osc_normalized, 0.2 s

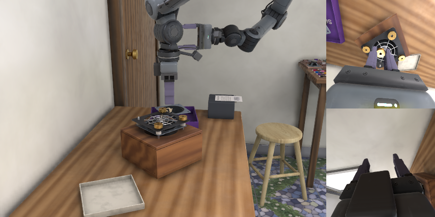R 505 -99 345, 95 33 0, 0 0 -100, 70. L 462 256 198, -1 0 -100, -26 97 0, 23. Base. Camera 219 1211 508, 25 -91 -33, -97 -26 -2

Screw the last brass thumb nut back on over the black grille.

[0.000, 0.000, 0.000, 0.000, 0.000, 0.000, -0.48, 0.245, 0.113, -0.003, 0.002, -0.009, 0.576, 1.00, 0.000, 0.000, 0.000]
